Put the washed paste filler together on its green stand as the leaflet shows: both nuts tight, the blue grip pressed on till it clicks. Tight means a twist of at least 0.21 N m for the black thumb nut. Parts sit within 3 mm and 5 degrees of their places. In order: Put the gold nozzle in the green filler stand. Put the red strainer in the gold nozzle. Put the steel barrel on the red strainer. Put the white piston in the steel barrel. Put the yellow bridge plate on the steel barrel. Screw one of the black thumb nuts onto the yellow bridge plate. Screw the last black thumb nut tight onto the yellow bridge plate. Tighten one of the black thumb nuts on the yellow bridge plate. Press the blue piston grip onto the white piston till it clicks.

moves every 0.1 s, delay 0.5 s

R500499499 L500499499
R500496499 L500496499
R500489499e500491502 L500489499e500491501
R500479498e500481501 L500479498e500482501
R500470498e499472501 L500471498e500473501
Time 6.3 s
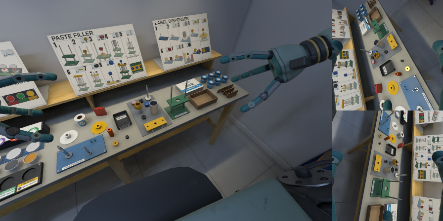C547 R550560332421560512484460590142t500418647i571541647m429541647e627507263 L424562307561563548544523413142t500582647i571459647m429459647e358569234

R501467498e499470501 L500467498e500470502
R500469498e499472502 L500469498e500471502
R500473499e500474503 L500473499e500474501
R500481499e501478504 L500481499e500479498
hold
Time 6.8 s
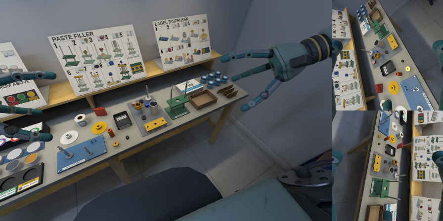C547 R550559332421560512484460590142t500418647i571541647m429541647e626507262 L424561307561563548544523413142t500582647i571459647m429459647e358568234

hold
hold
hold
hold
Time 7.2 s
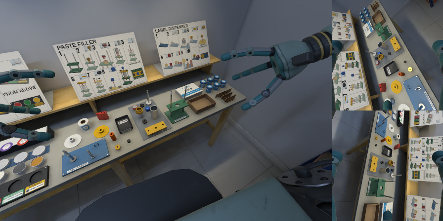C547 R550558332421560512484460590142t500418647i571541647m429541647e626507262 L424560307561563548544523413142t500582647i571459647m429459647e358567234

hold
B501499500
B505493500
B512484500
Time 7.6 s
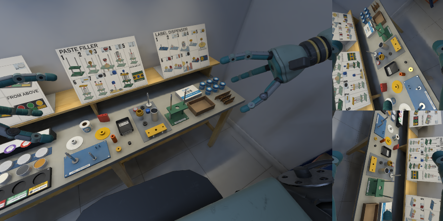C547 R550560332421560512484460590142t500418647i571541647m429541647e627507263 L424562307561563548544523413142t500582647i571459647m429459647e358568233

B520475500
B527467500
B533459500
B537453500
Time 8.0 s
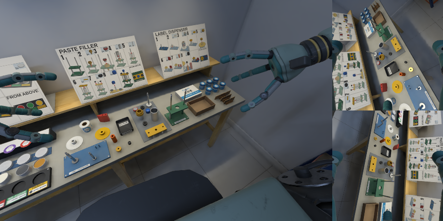C547 R550559332421560512484460590142t500418647i571541647m429541647e627507263 L424561307561563548544523413142t500582647i571459647m429459647e358568234

B540450500
B542448500
B543447500
B541448500
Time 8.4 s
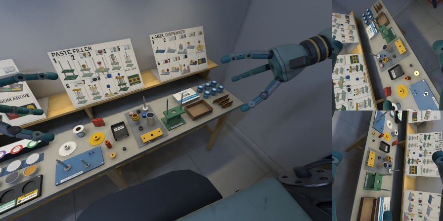C547 R551559333421560513484460590142t500418647i571541647m429541647e626508262 L424561308562563548544523413142t500582647i571459647m429459647e357568234

B539451501
B535456501
B530462500
B524470499
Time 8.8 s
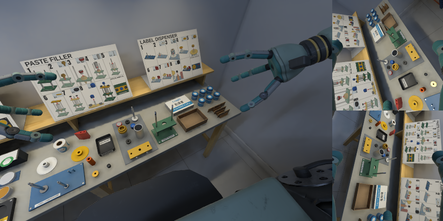C547 R550559332421560512484460590142t500418647i571541647m429541647e624507260 L424561307561563548544523413142t500582647i571459647m429459647e356568230

B518478500
L497499495 B510488500
hold
hold
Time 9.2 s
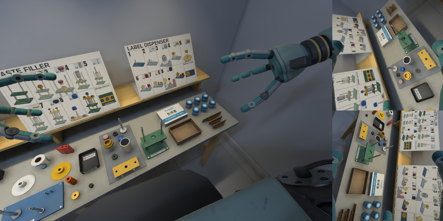C547 R550560331421559512484460590142t500418647i571541647m429541647e624507259 L424561307561563548544523413142t500582647i571459647m429459647e355568230

hold
hold
hold
hold
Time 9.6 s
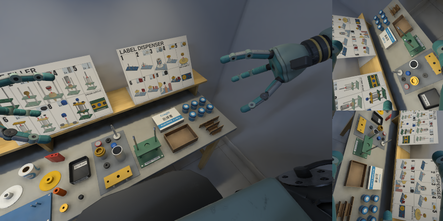C547 R550559331421559512484460590142t500418647i571541647m429541647e625507260 L423561306561563548544523413142t500582647i571459647m429459647e356568230

hold
hold
hold
hold
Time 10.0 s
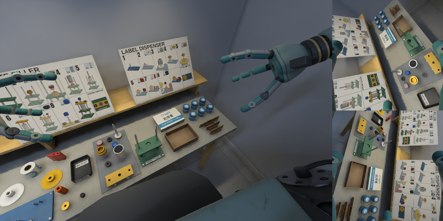C547 R550559332421560512484460590142t500418647i571541647m429541647e627507263 L424561308561563548544523413142t500582647i571459647m429459647e358568234

hold
hold
L505507506t500497500i497502500m503502500
L510515512498499499500t500488500i490506500m510506500
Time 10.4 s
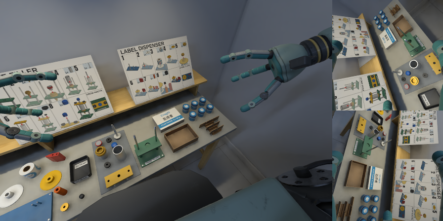C547 R550559332421560512484460590142t500418647i571541647m429541647e626507262 L424561307561563548544523413142t500582647i571459647m429459647e357568233

L516525518495497498500t500488500i490506500m510506500
L518531523491494497500t500491500
L520537526488492496500t500494502i489506503m510506503
L521541528486491495500t500503500i498501500m502501500
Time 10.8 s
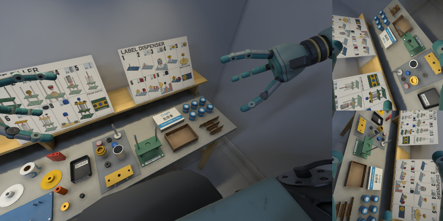C547 R550559332421560512484460590142t500418647i571541647m429541647e627507263 L424562308561563548544523413142t500582647i571459647m429459647e358568234

L520542528485491495500t500501499
L519541527486491495500t500500498
L517537524488492496500t500489501i488507501m512507501
L514533519490493497500t500476501i470517499m530517499
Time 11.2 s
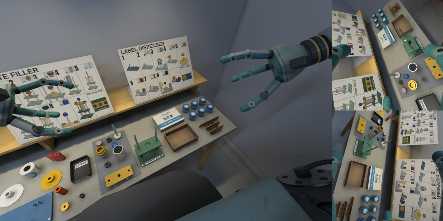C547 R550559332421560512484460590142t500418647i571541647m429541647e626507263 L429571314561565546548516414123t500569647i560465647m440465647e360572239

L511526514492494498500t500501500i502499499m498499499
L507520510494496498500
L504511505
L501505501
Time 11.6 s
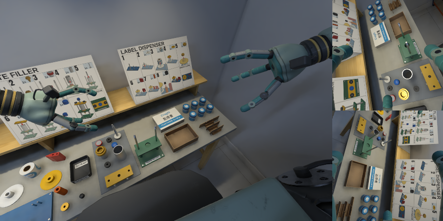C547 R550559332421560512484460590142t500418647i571541647m429541647e626507262 L436585324561568540557498418120t500569646i558466647m442466647e365579249

hold
hold
hold
hold
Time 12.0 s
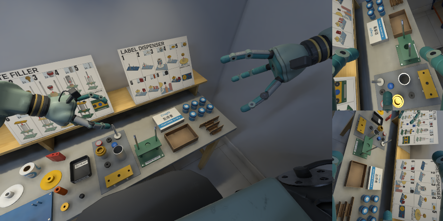C547 R550559332421560512484460590142t500418647i571541647m429541647e626507262 L440595329560571537562488423110t500565647i554469647m446469647e369584255

hold
L499498498
hold
L499497497
hold
L500498498
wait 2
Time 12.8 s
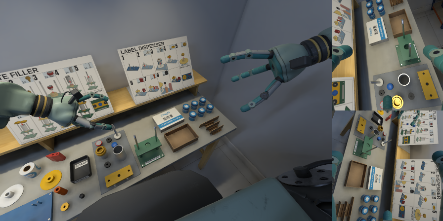C547 R550559332421560512484460590142t500418647i571541647m429541647e626507262 L440596330560571537562488423119t500568647i558466646m442466646e369585255

L494510499497499504500t500490500i492504500m508504500
L488522500494498508500t500487500i489506500m511506500
L480534500491498513500t500488500i489506500m511506500e500495504
L474540500489498515500i489506500m511506500e501494506
L470544499487498517500t500497500i489506500m511506500e501493507
L468546498487497518500t500497500i489506500m511506500
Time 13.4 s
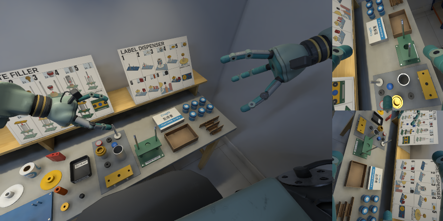C547 R550559332421560512484460590142t500418647i571541647m429541647e626507262 L440595329560571537562488423119t500568647i558466646m442466646e369585255

L470547498487497519500t500494500i491506500m509505500
L472549498487497519500t500492500i496503500m504503500
L478551498487497519500t500490500i497502500m503502500
L482553498488497519500t500497499i495503499m505503499
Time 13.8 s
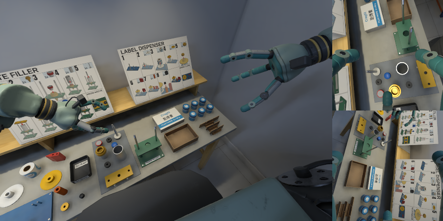C547 R550559332421560512484460590142t500418647i571541647m429541647e626507262 L434606330550581531565489425093t500555647i547473646m453473646e369583256

L489551499489497518500t500487498i480511495m520511495
L492547500490497517500t500498500i499501500m501501500
L497539499491498514500t500486498i488507497m512507497e519511521
L498530499494499510500t500501501i510494502m490495502
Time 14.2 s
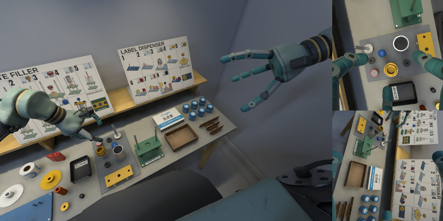C547 R550559332421560512484460590142t500418647i571541647m429541647e626507262 L423623329531593519570492429073t500550647i536479646m464479646e370581258

L500517498496499506500
hold
Lm495497501
L499499499t500501500
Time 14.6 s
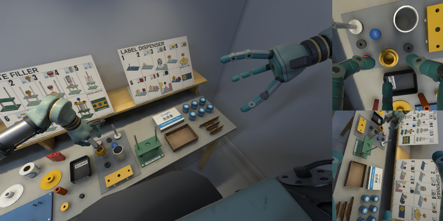C547 R550559332421560512484460590142t500418647i571541647m429541647e626507262 L417641329509599506573497432048t500539646i525486644m475485644e374582265

hold
L500501499
L500508499
L499516499501500500500
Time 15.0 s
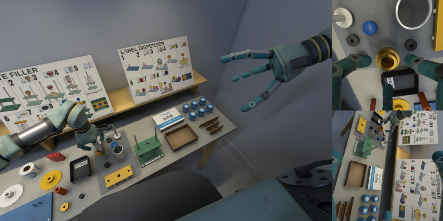C547 R550559332421560512484460590142t500418647i571541647m429541647e626507262 L417649328500600500574500433060t500539646i533481646m467481646e378585269

L498522499
L498523499t500496500i497502500m504502500
L499520498t500497500
L499515499t500492498i490506498m511506497
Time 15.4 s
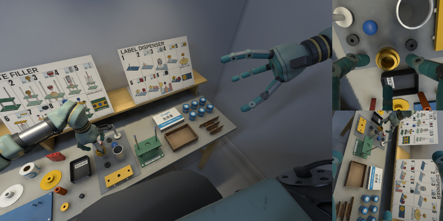C547 R550559332421560512484460590142t500418647i571541647m429541647e626507262 L417650329500600500575500433064t500540647i534480646m465480647e379585270

L500509498t500498500i498501500m502501500
Lt500492498i491505498m509505497
Lt500502501i503498501m496498501
Lt500498501i499501501m498499501
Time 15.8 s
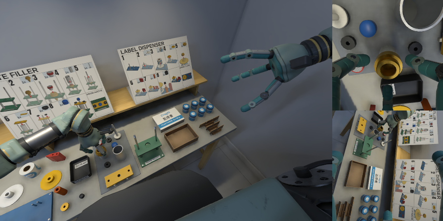C547 R550559332421560512484460590142t500418647i571541647m429541647e626507262 L416657329500600500575500433061t500538647i533481646m467481647e380588269

Lt500500501i500500501m501501501
Lt500492498i490506497m511506497
Lt500486495i482511493m520511493
Lt500500501i501500500m500500501
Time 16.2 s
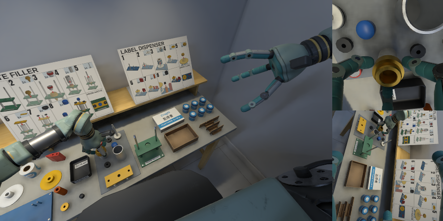C547 R550559332421560512484460590142t500418647i571541647m429541647e626507262 L416660329500600500575500433047t500532645i527484645m473484645e381591269

Lt500495499i494503498m507504498
Lt500488497i486507495m515508495
Lt500483494i480511492m521512491
Lm520512491
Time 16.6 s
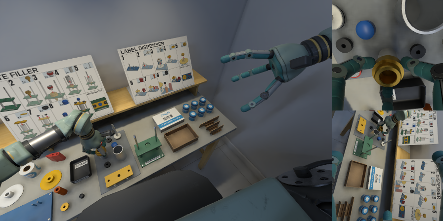C547 R550559332421560512484460590142t500418647i571541647m429541647e626507262 L416660329500600500575500433045t500531646i526485646m473484646e381591269

L499496499t500485494
L499492499
L499483499
L500473499
L500464499
L500461498
L500470499
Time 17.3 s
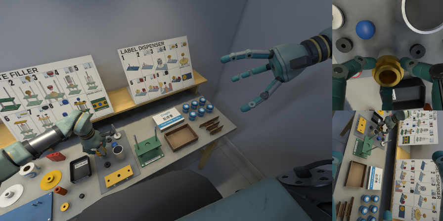C547 R550559332421560512484460590142t500418647i571541647m429541647e626507262 L416660328500600500575500433043t500529646i525486646m474485646e381591268

L499483499
hold
hold
hold
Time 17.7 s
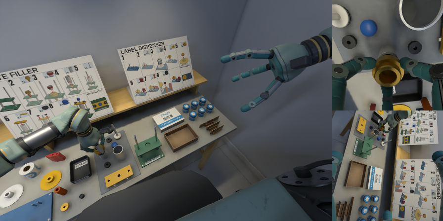C547 R550559332421560512484460590142t500418647i571541647m429541647e626507262 L417654328500600500575500433043t500529646i525486646m474485646e379586269

L506486502500502500500e504498506
L513475507500504500500e507491513
L527466516500507500500
L538465523500508500500
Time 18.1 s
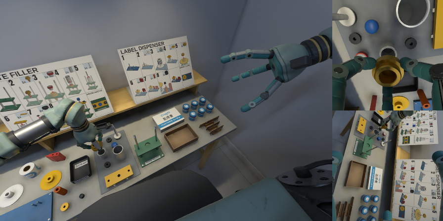C547 R550559332421560512484460590142t500418647i571541647m429541647e626507262 L416646329500600500575501433043t500529646i525486646m474485646e378582270

L549467527500509500500
L555470527500510500500
L559475524500510500500
L562479520501510500500e546490536
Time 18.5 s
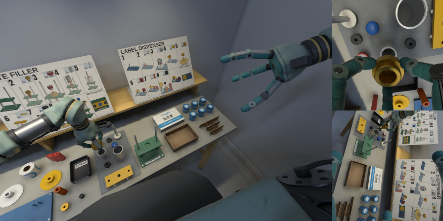C547 R550559332421560512484460590142t500418647i571541647m429541647e627507262 L418643329500600500573500432043t500529646i525486646m474485646e379581271

L564484512501510500500
L566490504501510499500
L565496493501510499500
L562504482500510500500
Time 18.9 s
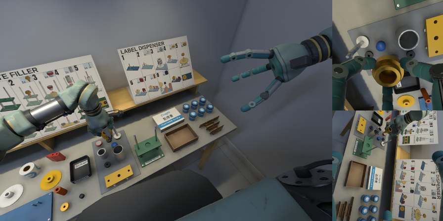C547 R550559332421560512484460590142t500418647i571541647m429541647e626507262 L433633338500600500566500425043t500529646i525486646m474485646e388574284

L551511472500508500500e528517508
L537518468500505500500e519523502
L521521472e508523497
L510521482
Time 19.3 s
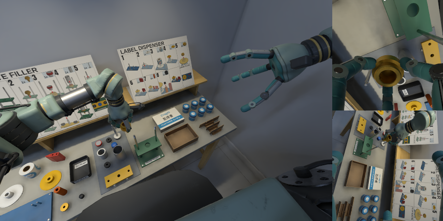C547 R550559331421560512484460590142t500418647i571541647m429541647e626507261 L455627344500600500556500417043t500529646i525486646m474485646e404571295

L503514491
hold
hold
hold
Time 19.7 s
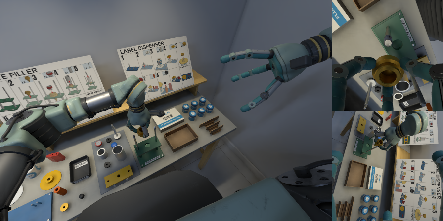C547 R550559331421560512484460590142t500418647i571541647m429541647e626507261 L474631336500600500548500412043t500529646i525486646m474485646e414575299

hold
hold
L499499498500501500500
L499501498
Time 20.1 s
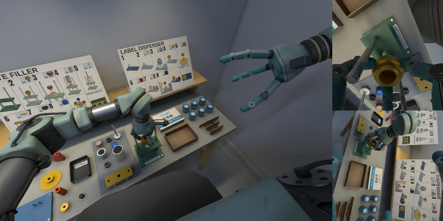C547 R550559331421560512484460590142t500418647i571541647m429541647e626507262 L477637332500600500547500412043t500529646i525486646m474485646e415580298

L500503498
L500504499
L500504499e501498501
L499505498e501498501
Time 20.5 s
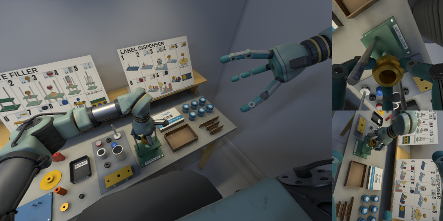C547 R550559331421560512484460590142t500418647i571541647m429541647e626507262 L476637332500600500547500412043t500529646i525486646m474485646e415580298

L499504498e501498501
L499504498e501501500
L499504499e502502500
L500505499e502505499
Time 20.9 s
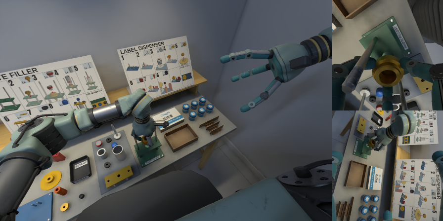C547 R550559331421560512484460590142t500418647i571541647m429541647e626507262 L477639332500600500547500412043t500529646i525486646m474485646e415581298

L500505499e502504499
L500505498e502505499
L499504498e502503500
L499504498e503504500
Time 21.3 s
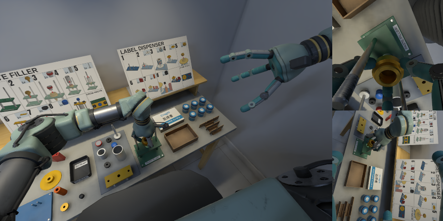C547 R550559331421560512484460590142t500418647i571541647m429541647e626507262 L477642332500600500547500412043t500529646i525486646m474485646e415581298

L499504499e502503500
L500504499e502504499
L500505499e502504499
L500505498e502504499
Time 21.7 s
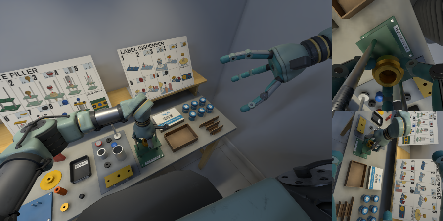C547 R550559331421560512484460590142t500418647i571541647m429541647e626507262 L477644332500600500547500412043t500529646i525486646m474485646e415582297

L500505498e501503499
L500504498
L499504499
L499504499i481510491
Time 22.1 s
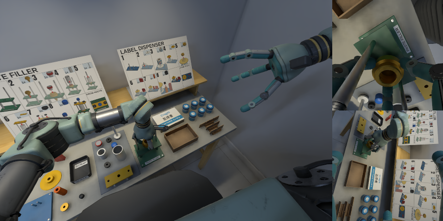C547 R550559331421560512484460590142t500418647i571541647m429541647e626507262 L477647332500600500547500412043t500529646i525486646m474485646e415584297

hold
L499497499
hold
hold
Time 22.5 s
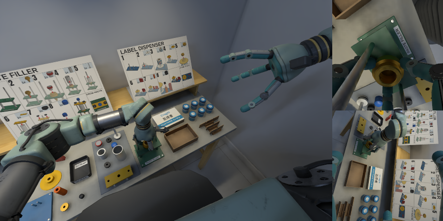C547 R550559331421560512484460590142t500418647i571541647m429541647e626507262 L477649332500600500547500412043t500529646i525486646m474485646e416585296

L500498499
hold
hold
Lt500486495i483510492m520510491
L500499498t500493498i491505497m510505497
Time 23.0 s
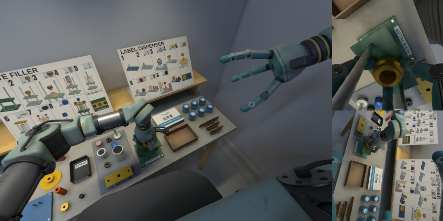C547 R550559332421560512484460590142t500418647i571541647m429541647e626507262 L476650332500600500547500412043t500529646i524485646m474485646e416586297

Lt500501500i500500501m500500501
Lt500502500i501499500m499499500
Lt500503500i502499500m498499500
Lt500504500i503498499m497499499
Lt500506500i507497500m495497500
Lm494497500
Lm497498500
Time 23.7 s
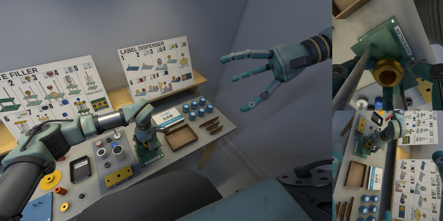C547 R550559332421560512484460590142t500418647i571541647m429541647e626507262 L477650332500600500547500412044t500530646i525485646m473485647e416586297

Lt500502500m498498500
hold
L499490499
L499477499
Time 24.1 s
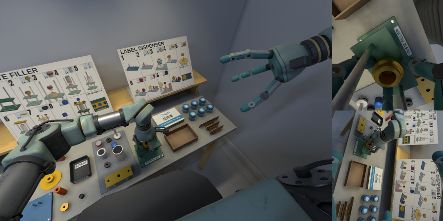C547 R550559332421560512484460590142t500418647i571541647m429541647e626507262 L477650332500600500547500412052t500535646i528483646m470483646e416586297

L498461500503500500500
L497450501506500500500m500501500
L495446504512501500500t500495500i496502500m504503500e488469504
L492447508517501501500e484469501
L486455514522502501500m504502500e480467498
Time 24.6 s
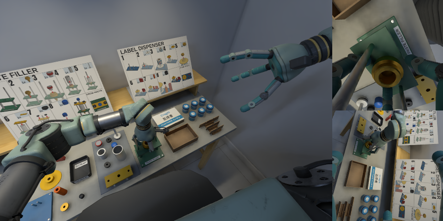C547 R550559332421560512484460590142t500418647i571541647m429541647e626507262 L477649332500600500547500412061t500538646i533481646m466480647e416585297

L478462522524502502500t500499500i499500500m501500500e476466495
L469472527524502502500t500496499i495503499m506503499e471470490
L460482530523501502500t500498500i498501500m502501500e467477485
L451492529523502502500t500494499i493504498m508504498e460484478
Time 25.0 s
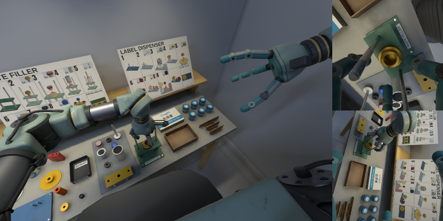C547 R550559332421560512484460590142t500418647i571541647m429541647e626507262 L476635333500600507546506412060t500538646i532481646m467481647e413576298

L443499526523502502500t500501501i501500501m500500501e456499471
L437504519520502502500t500495499i493504498m507504498
L434506512517502502500t500502501i503499501m497499501
L432508505e455509457
